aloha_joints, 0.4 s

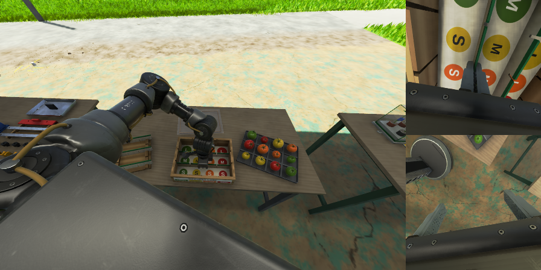R joints 157 33 -141 98 -81 50 -112, 461 -370 549, 0 0 -100, 91 -42 0, 110. L joints 79 23 -117 109 -63 -20 107, 409 173 41, 0 0 -100, 92 39 0, 3. Torso joints 850. Base. Head 26 52. Camera 118 33 719, 55 27 -79, 44 -90 0
[1.373, 0.403, -2.037, 1.910, -1.107, -0.350, 1.872, 0.02, 2.739, 0.577, -2.468, 1.712, -1.413, 0.869, -1.951, 1.00, 0.850, 0.000, 0.000, 0.000, 0.457, 0.908]

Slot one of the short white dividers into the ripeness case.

[1.373, 0.400, -2.037, 1.907, -1.109, -0.347, 1.874, 0.23, 2.739, 0.577, -2.469, 1.712, -1.413, 0.869, -1.951, 1.00, 0.850, 0.000, 0.000, 0.000, 0.457, 0.908]
